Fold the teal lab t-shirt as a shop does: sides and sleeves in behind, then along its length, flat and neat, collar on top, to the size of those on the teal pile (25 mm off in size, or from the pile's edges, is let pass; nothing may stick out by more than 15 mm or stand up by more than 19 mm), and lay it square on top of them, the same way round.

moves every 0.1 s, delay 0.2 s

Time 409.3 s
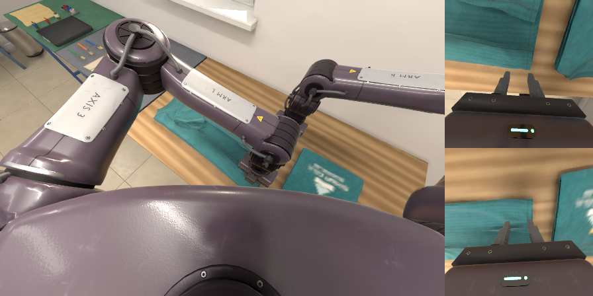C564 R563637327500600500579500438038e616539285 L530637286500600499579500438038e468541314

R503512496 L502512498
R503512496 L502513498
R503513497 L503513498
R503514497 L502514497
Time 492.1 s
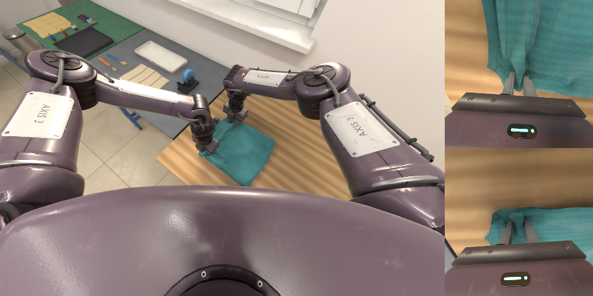C564 R520662366501600500579499439025e556557311 L486662326501600500579499439017e425552315

L500501499
hold
hold
L500501499
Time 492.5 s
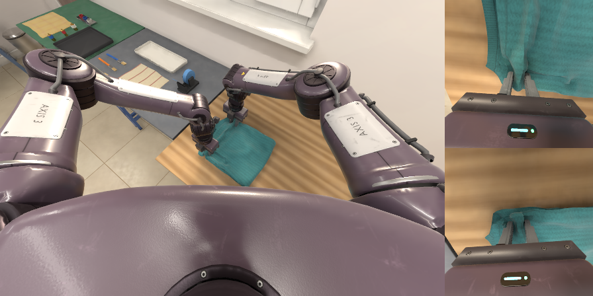C564 R519662366501600500579499439024e556557311 L486662326501600500579499439024e425551314

hold
L500502499
L500503499
hold
hold
L500503499
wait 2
L500502499500500500497
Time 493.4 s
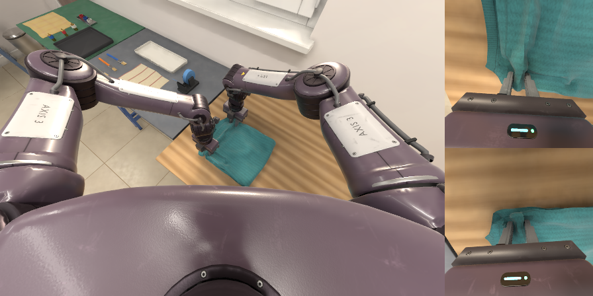C564 R519662366501600500579499439024e556557311 L486663326501600500579499439024e425552314

hold
L500503499
hold
L500502498500500500496
hold
L501503498500500501495
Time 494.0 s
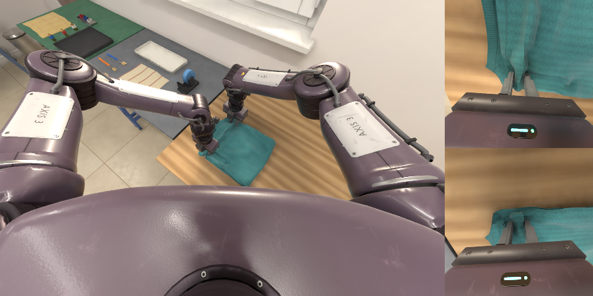C564 R519662366501600500579499439024e556557311 L486663326502600500579499439022e425552314

L502503497
hold
L502502497
L502502496499500499495
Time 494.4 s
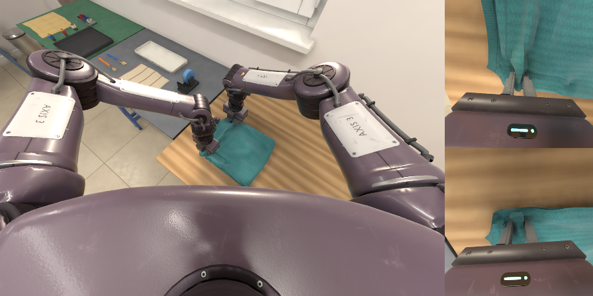C564 R519662366501600500579499439024e556557311 L487662326501600501579500439016e426552315

L502503496
L501503497500500500496
hold
L501503497499500500496
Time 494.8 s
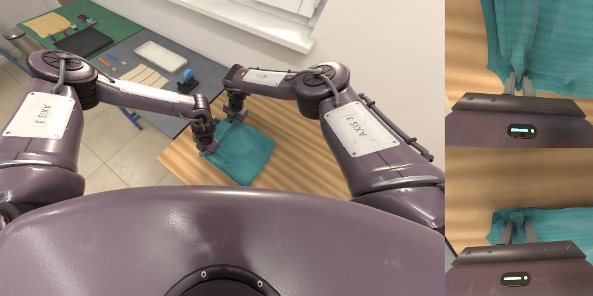C564 R519662366501600500579499439024e556557311 L487662325501600500579499439014e426552314

hold
hold
hold
R501501498500500500503
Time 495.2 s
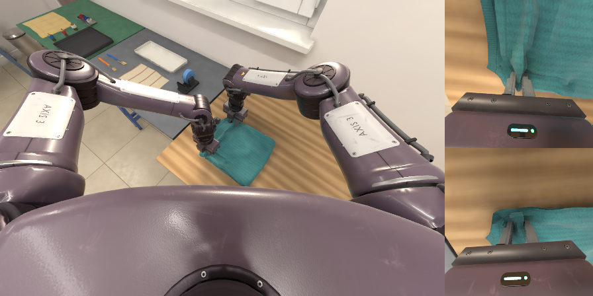C564 R519662366501600500579499439024e556557311 L487662325501600500579499439012e426552315

hold
R501500499500500500507
hold
R500500499500500500504
R500501500
R499501500500500500503
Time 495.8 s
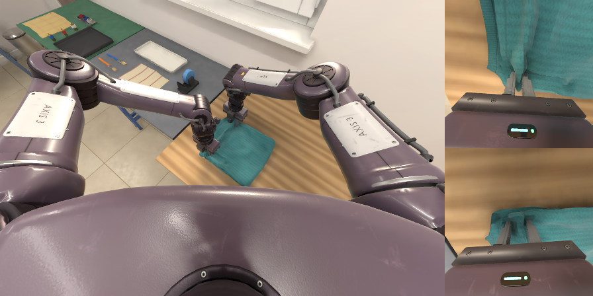C564 R519662366501600500579499439035e556557311 L487662325501600500579499439012e426552315

R499500500
R499500499500500500504
R499500499
R499500500500500500503
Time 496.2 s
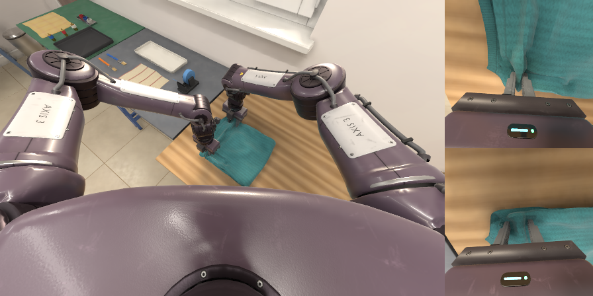C564 R519662366501600499579499439042e554557311 L487662325501600500579499439012e426552315

R499500500
R499500499501500500504
R499500499
R499500500500500500504
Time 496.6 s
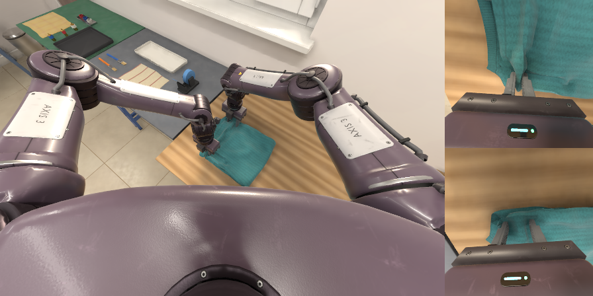C564 R518662367501600500579499439049e553557310 L487662325501600500579499439012e426552315

hold
R499500499500500500503
R499500500
R499501500500500500504
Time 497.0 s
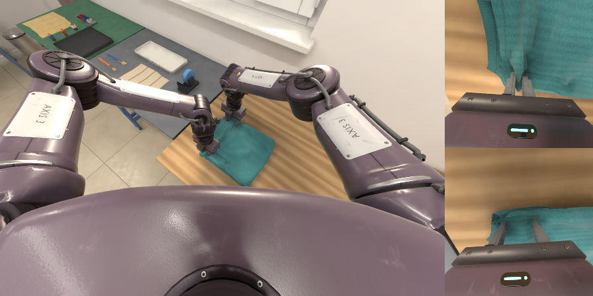C564 R517662367501600500579499439055e552558310 L487662325501600500579499439012e426552315

hold
R500500499500500501504
R499500499
R499500499500500500503
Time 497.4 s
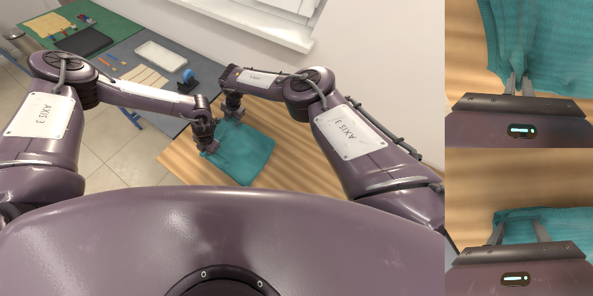C564 R517662368501600500580499439063e550558310 L487662325501600500579499439012e426552315

R499500500
hold
R499500499
hold
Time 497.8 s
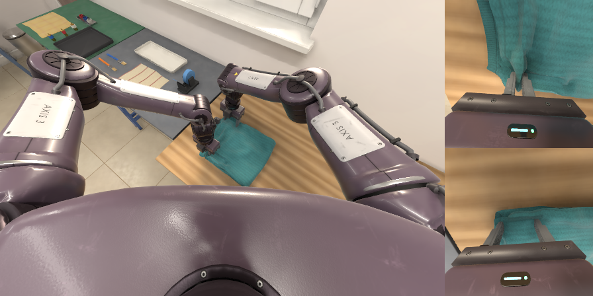C564 R516662368501600499580499440066e549559310 L487662325501600500579499439012e426552315

R500499499
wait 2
R501500499
R501501499500501500500
R501503498499501499500
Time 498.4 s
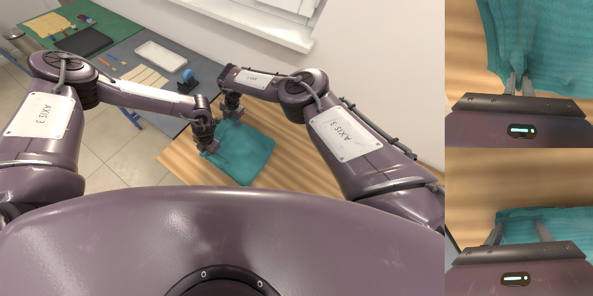C564 R515662369501600499580499439066e548559310 L487662325501600500579499439012e426552315

R501503498499501498500
R501503498
hold
R501503498
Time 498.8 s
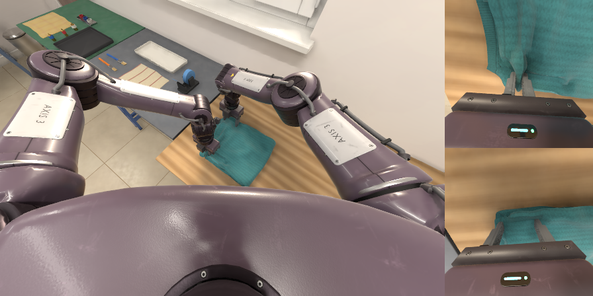C564 R515663369503600498579497438066e544561309 L487662325501600500579499439012e426552315

hold
hold
R501504498
hold
R501503498
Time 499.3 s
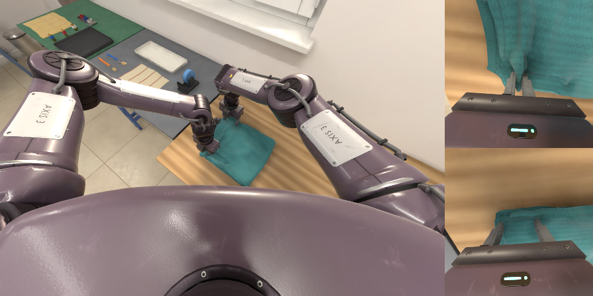C564 R515663369503600498579496438066e543561309 L487662326501600500579499439012e426552315

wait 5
R501503498500500500497
hold
hold
hold
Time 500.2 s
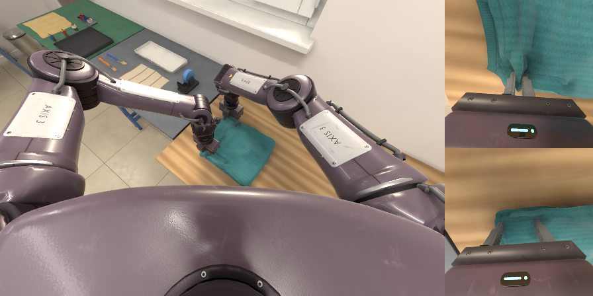C564 R515663369503600498579496438066e543562309 L487662326501600500579499439012e426552315

hold
R502504497
R502504497500500501497
R503503497
R503503496499500500496
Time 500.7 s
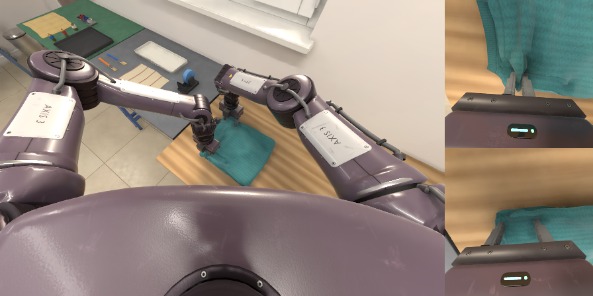C564 R515663369503600498579497438061e543562309 L487662326501600500579499439012e426552315

R504503496
R503504496500500500496
R504504495
R504503495500500499496
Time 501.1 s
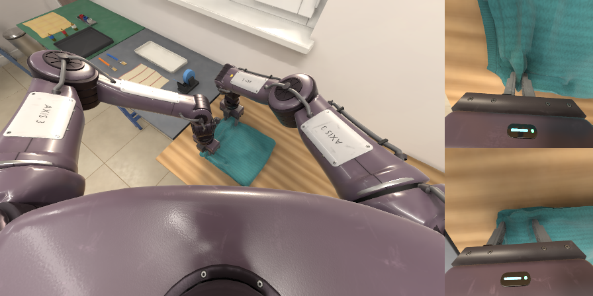C564 R516663369503600498579496438054e543561309 L487662326501600500579499439012e426552315

R504503495
R504504495499500500496
R504504495499500500500
R504504495499500500496
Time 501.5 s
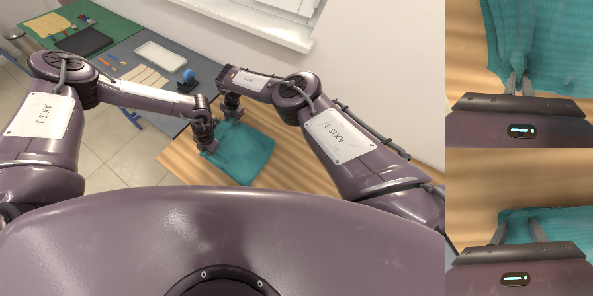C564 R517663368504600498579496438047e545561309 L487662325501600500579499439012e426552315

R504504495
R504504495499500499497
hold
R504504495500500500496
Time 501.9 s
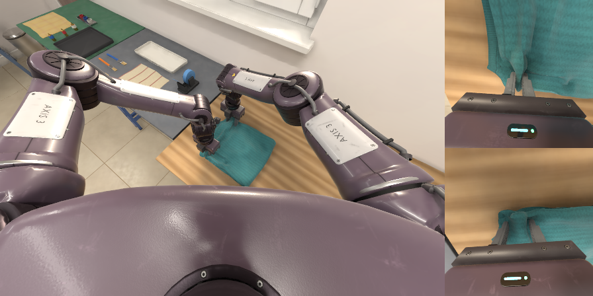C564 R517663368503600497579496438042e546560309 L487662326501600500579499439012e426552315

hold
R504504495499500499496
R504504495
R504504495499500499496
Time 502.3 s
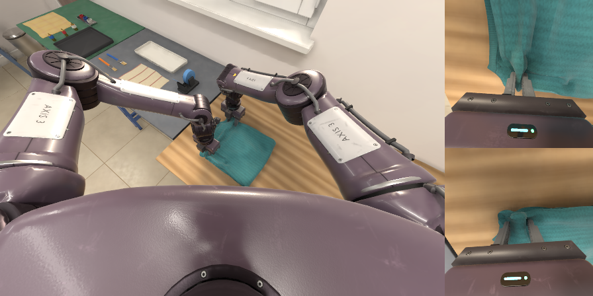C564 R518663368504600497579495438035e547560310 L487662326501600500579499439012e426552315

R505504495
R504504495499500500495
R505503495
R504504495499500499500
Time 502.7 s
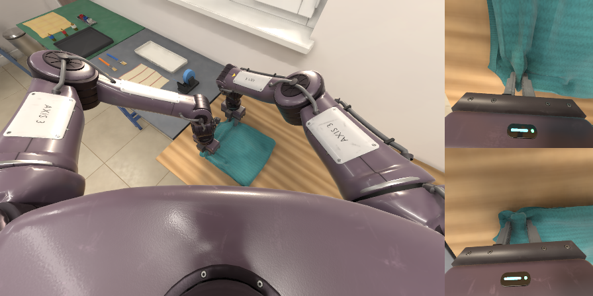C564 R518663367505600496579494438029e546560309 L487662326501600500579499439012e426552315

R504504495
hold
R504504496
hold
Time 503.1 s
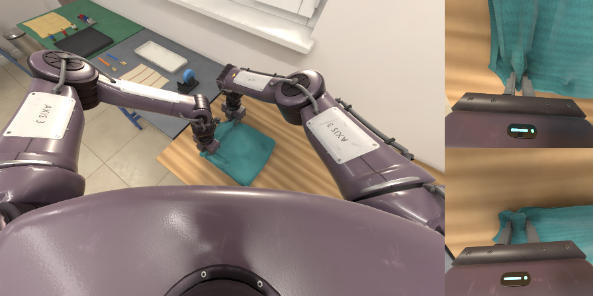C564 R519663367506600496579493439028e547560309 L487662325501600500579499439012e426552315

hold
R504504496499500499496
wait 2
R504504496500500500500
hold
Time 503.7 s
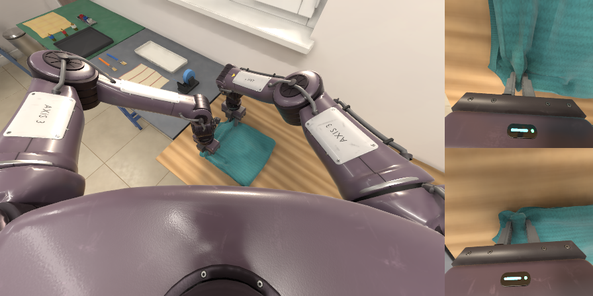C564 R519663367506600495579493439028e546560309 L487662325501600500579499439012e426552315

hold
R503504496499500500495
hold
R504504496500500500495
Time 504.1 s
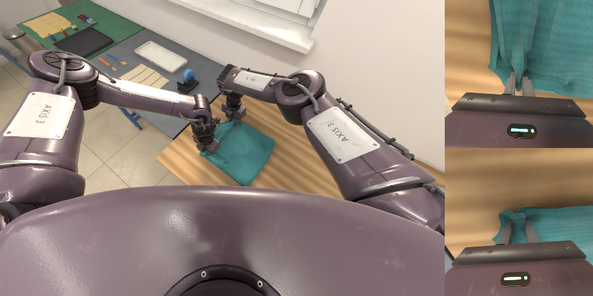C564 R519663366506600496579493439026e547560310 L487662326501600500579499439012e426552315

R505504495
R505504495500500500495
hold
R505503496
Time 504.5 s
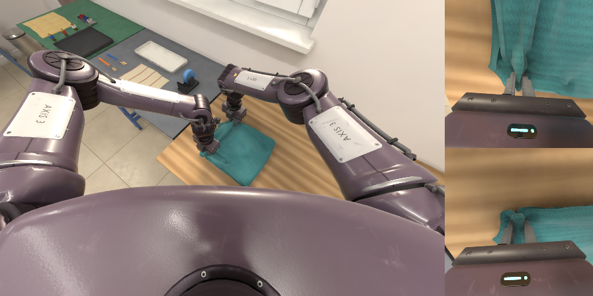C564 R519662366505600496579493439020e548559310 L487662326501600500579499439012e426552315

R505503495
R505503495499500499495
hold
hold
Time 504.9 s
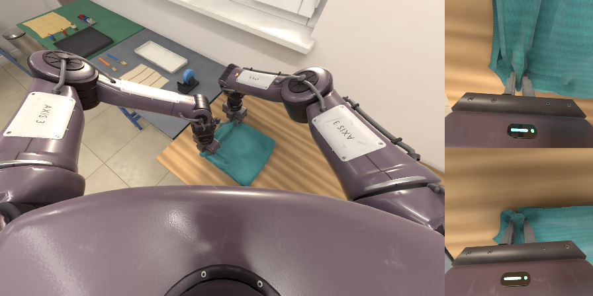C564 R520662365505600496579493439019e550559310 L487662325501600500579499439012e426552315

hold
R503504497500500500495
hold
R503503497500501500505
hold
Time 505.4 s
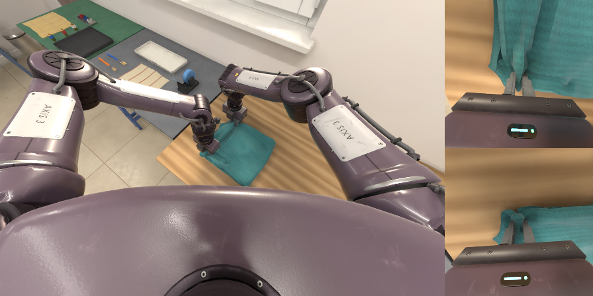C564 R520662365506600496579493439016e550559310 L487662325501600500579499439012e426552315

hold
hold
R504503497 L501502498
R504500496501499501500 L502498497
R504494496502499503500 L503493496500501501500
